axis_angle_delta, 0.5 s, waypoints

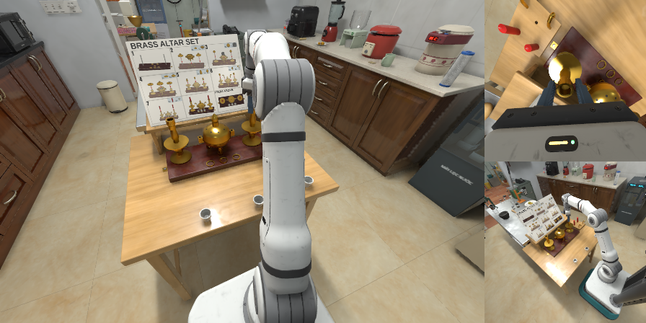R 627 -196 192, 0 0 -100, -68 74 0, 39. Base. Head -23 43. Camera 0 118 550, 67 -29 -68, -39 -92 0

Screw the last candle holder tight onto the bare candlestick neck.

position: 0.0 0.0 -0.1; rotation: 0.00 0.00 1.00 64.0
base: 0.0 0.0 0.0
